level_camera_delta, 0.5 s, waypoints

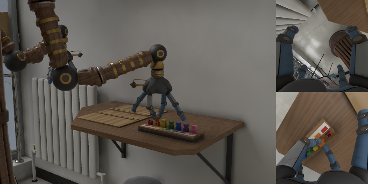R 86 359 1471, 0 100 0, 62 0 79, 12, tips 0 -16 179, 137 0 165, 0 15 179, -137 0 165. L -455 257 1986, 0 100 0, 88 0 -48, 195, tips 0 110 179, 110 0 179, 0 -110 179, -110 0 179. Camera 432, 0 17 99, 100 0 0

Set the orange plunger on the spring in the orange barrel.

R500504500500500500488t500501500i501500499m500497498r500500500 L500500500
